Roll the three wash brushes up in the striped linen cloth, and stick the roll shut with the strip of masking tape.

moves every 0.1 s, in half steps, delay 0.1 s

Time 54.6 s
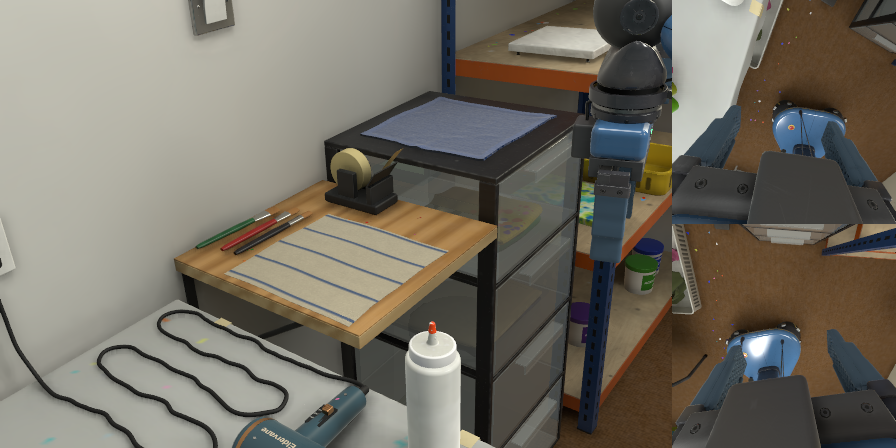C527 R629596535500600500544500590094e696561497 L568596417500600500544500590094e642559393

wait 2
B502500500
B505501499
R500500500 B507502498
B509502498
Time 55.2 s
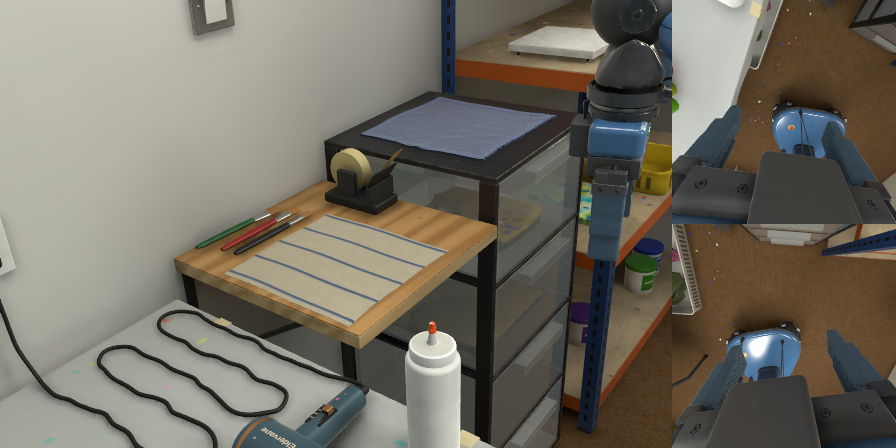C527 R629596535500600500544500590094e695561498 L568596417500600500544500590094e641559394

B511502498
B513503497
B514504496
B516504496
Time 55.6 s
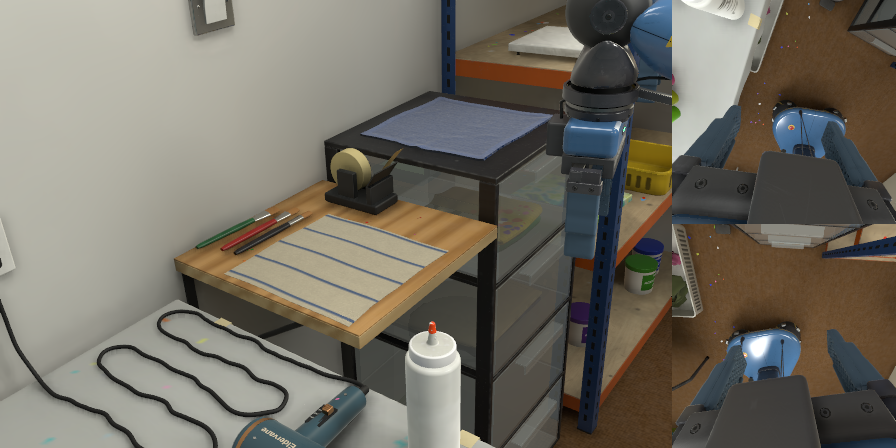C527 R624596537500600500544500590094e691562499 L562596420500600500544500590094e636559395

B518504496
B520504496
B522504495
B524505494
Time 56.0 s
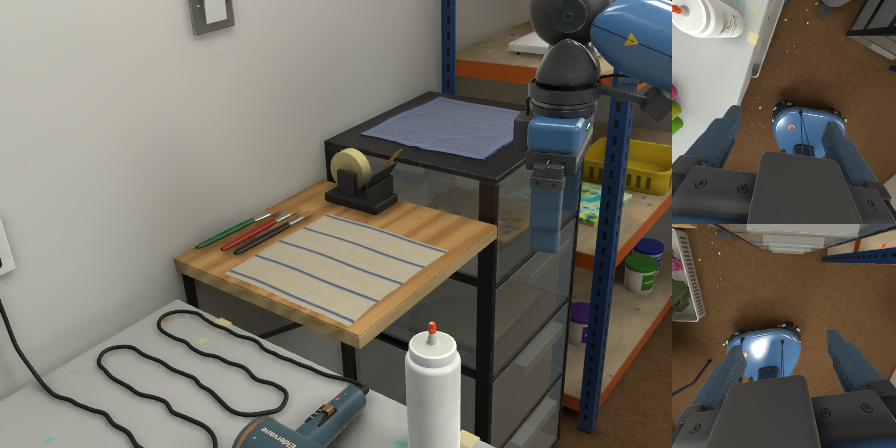C527 R618596540500600500546500589094e684562501 L554596424500600500546500589094e628559398

B525506494
B527506494
B528506494
B529506494
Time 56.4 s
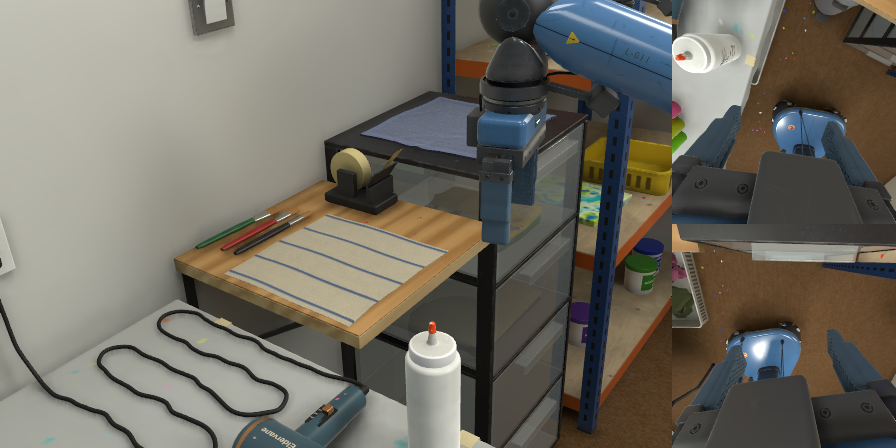C527 R610596545500600500547500588094e675562505 L544596429500600500547500588094e617559403

B530507493
B531507493
B532507492
B533507492
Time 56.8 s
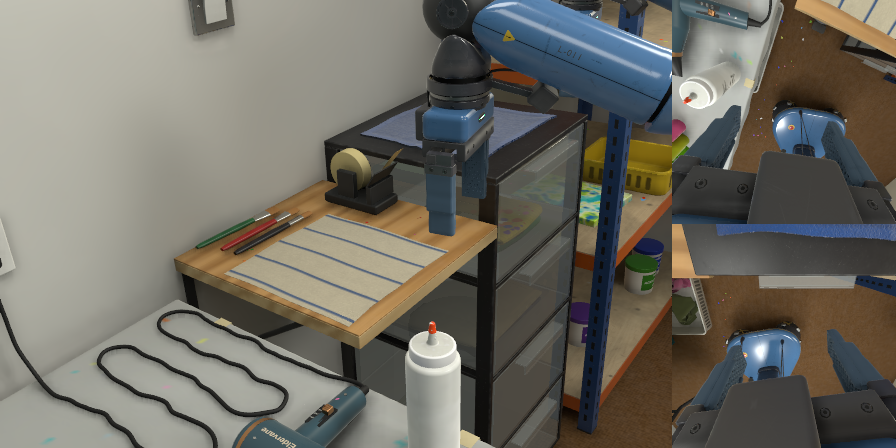C527 R599596550500600500549500587094e663562509 L531596436500600500549500587094e603559409

B534507492
B535507493
B535507492
B535508492
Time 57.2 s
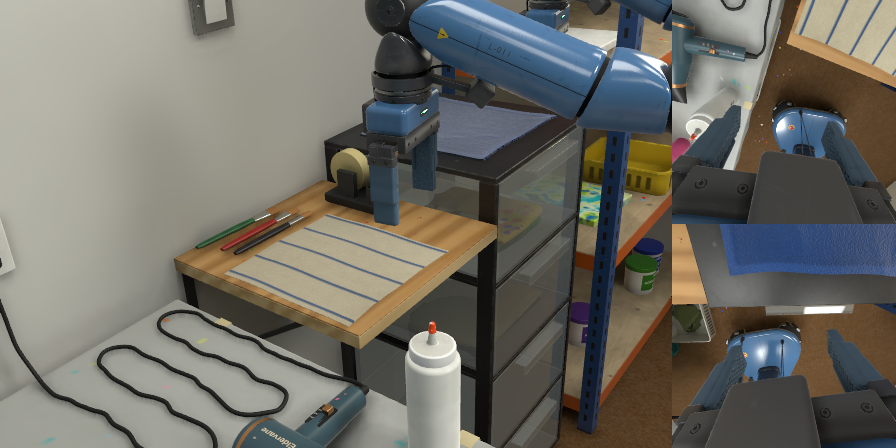C527 R588596557500600500551500586094e651562514 L517596445500600500551500586094e588559415

B535508492
B535508492
B535507492
B535507492
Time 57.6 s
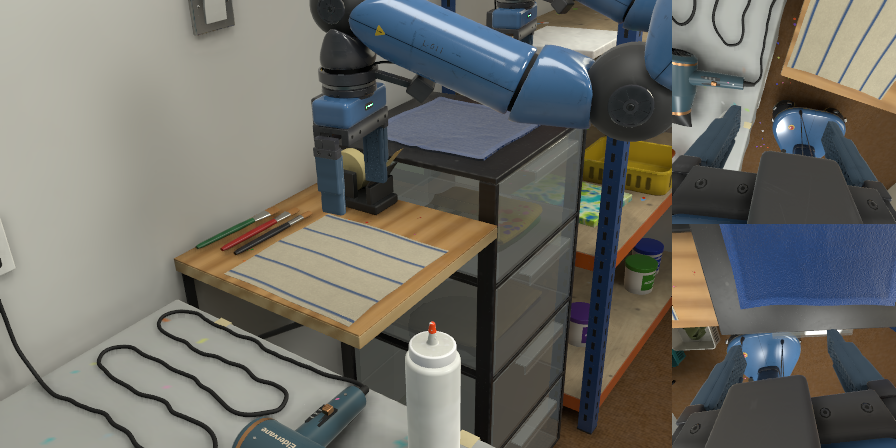C527 R574596565500600500553500585094e638562520 L500597455500600500553500585094e572559423

B535507492
B534508492
B534508492
L501498498 B533507493
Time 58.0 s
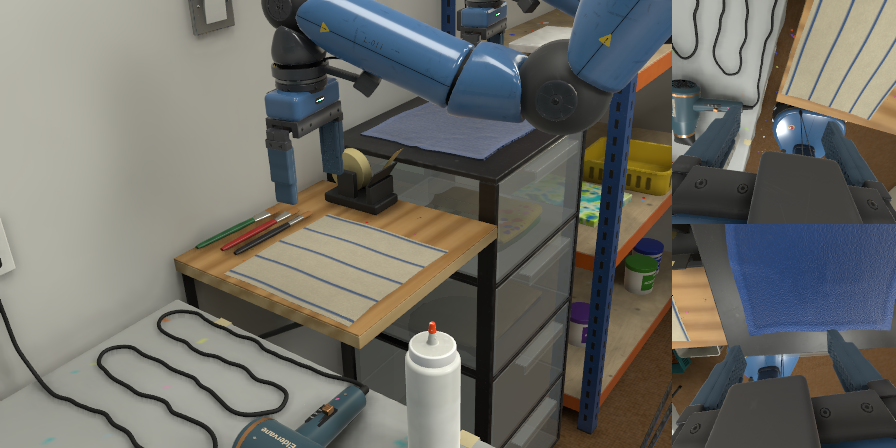C527 R564596572500600500555500583094e625562526 L488597464500600500555500583094e557559430

B532507493
B531507493
B530507493
B529506493
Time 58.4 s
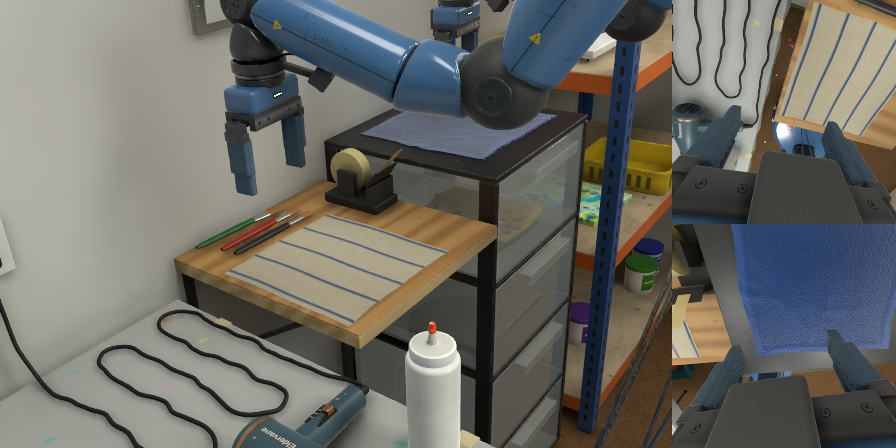C527 R552596580500600500557500582094e613562532 L473596473500600500557500582094e543559438

B528506494
B526505494
B524505494
B523505494
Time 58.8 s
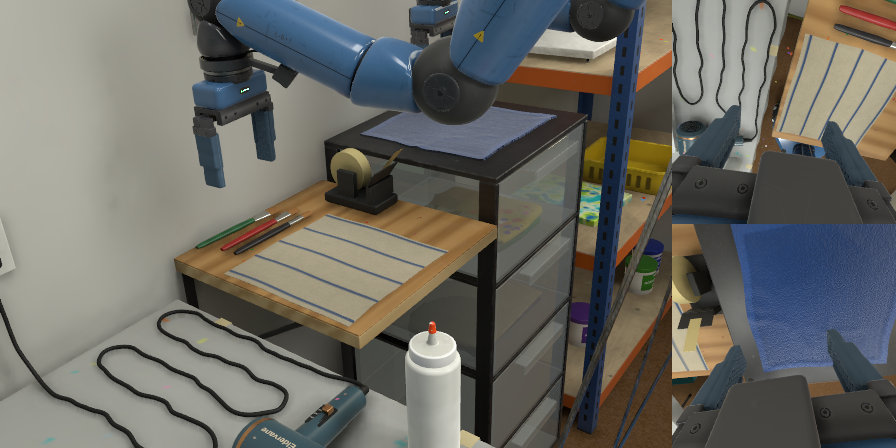C527 R544596586500600500559500581094e603562537 L463596480500600500559500581094e532559444

B522505495
B520505496
B518504496
B516503496
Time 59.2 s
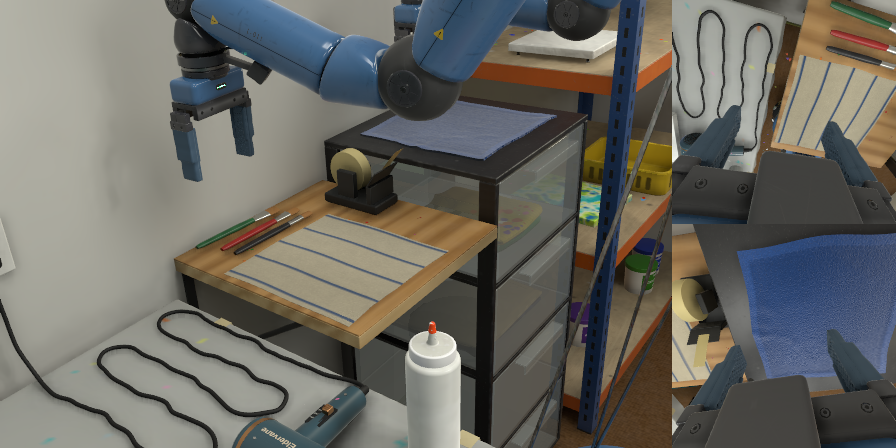C527 R537596591500600500560500580094e595562542 L455596487500600500560500580094e522559450

B514503497
B512503498
B510502498
B508502498
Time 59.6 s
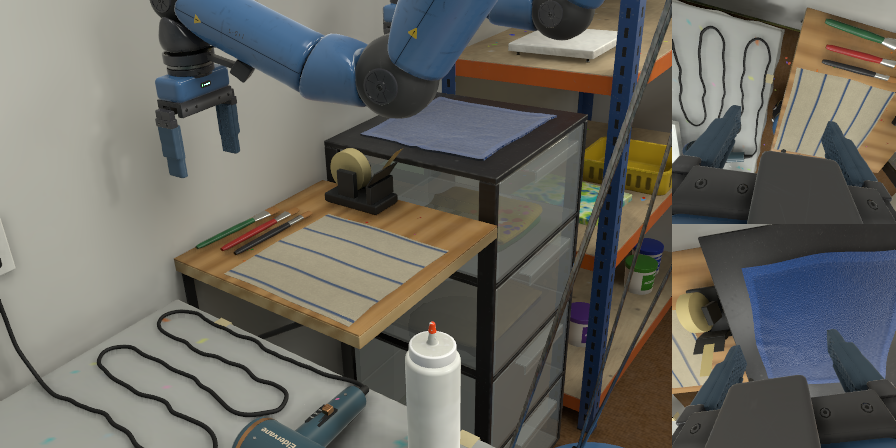C527 R532596595500600500561500579094e590562544 L449596491500600500561500579094e516559453

B506501498
B504501499
hold
hold
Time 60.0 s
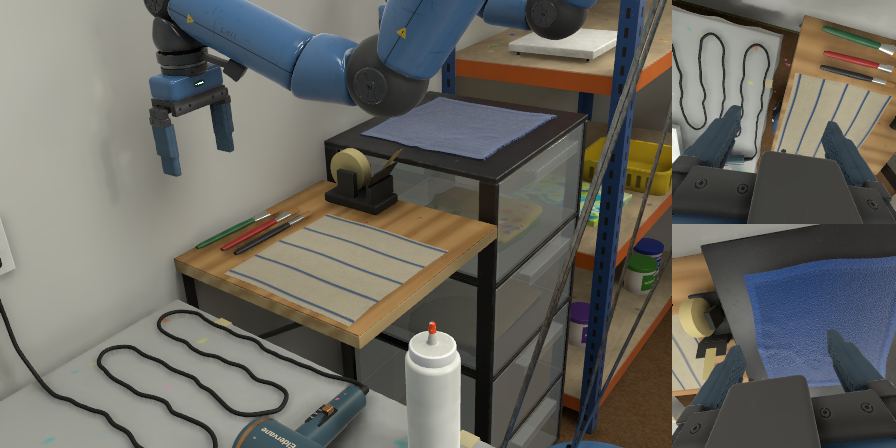C527 R530596596500600500561500579094e588562546 L446596493500600500561500579094e514559455

hold
R508508452504476505491 L513508523500526500490
R512516406509452509481 L523518546500552500480
R515520390508444507500 L528522554500560500500
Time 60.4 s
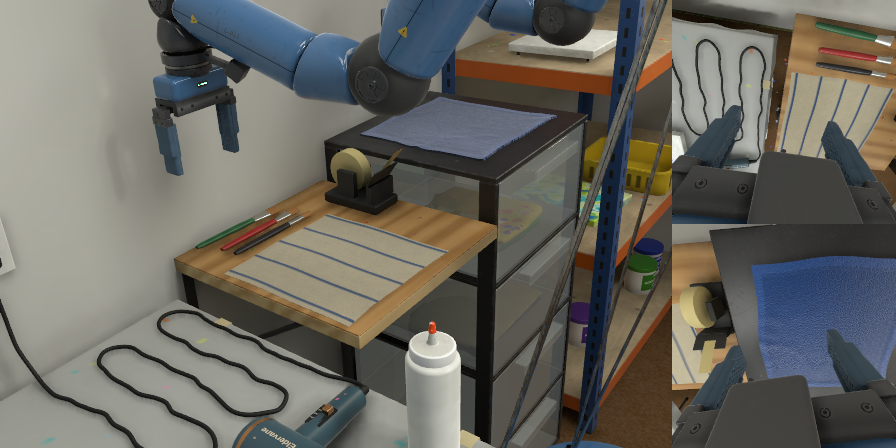C527 R531598589498600502551499586094e590563543 L448598497500600500571500570092e514559456

R515520390504442502472 L529520552500560500480
R515520390500442500500 L529522552500560500500
R514520391501444498487 L526522553502560501490
R514520391499444497500 L527522556502560501500
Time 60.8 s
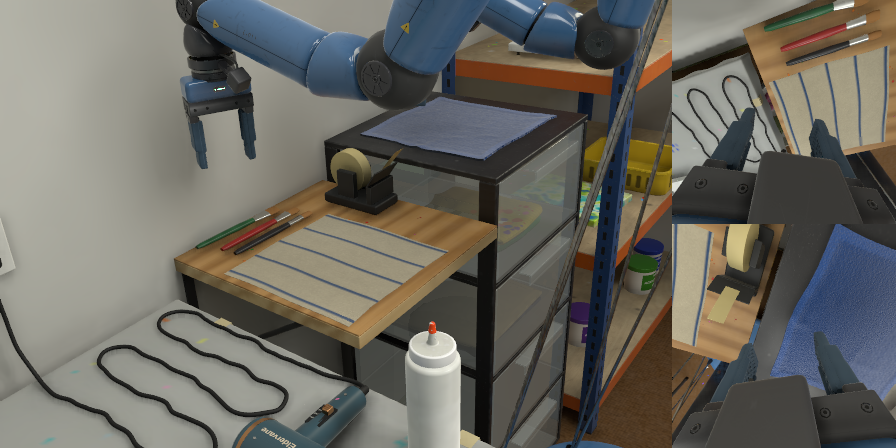C527 R534601568494600504515497599066e602570528 L454602507500600499593500537064e517559460

R514520391498444495490 L528522554500560500490
R514520391497444494500 L528522554500560500500
R515520390497444494491 L528522554500560500490
R515520390498444495500 L526520553500560500500
